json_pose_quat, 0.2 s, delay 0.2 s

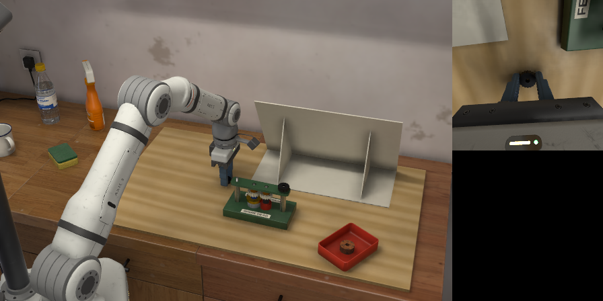R 482 463 27, 0 1 -100, -53 -85 0, 28. Base. Camera 230 -961 1077, 15 82 -55, 98 -19 -2
{"arm": {"position": [0.482, 0.463, 0.027], "rotation": [0.003, -0.962, 0.273, 0.002], "gripper": 0.028}, "base": [0.000, 0.000, 0.000]}

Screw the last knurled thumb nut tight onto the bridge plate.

{"arm": {"position": [0.482, 0.463, 0.064], "rotation": [0.003, -0.962, 0.274, 0.001], "gripper": 0.023}}
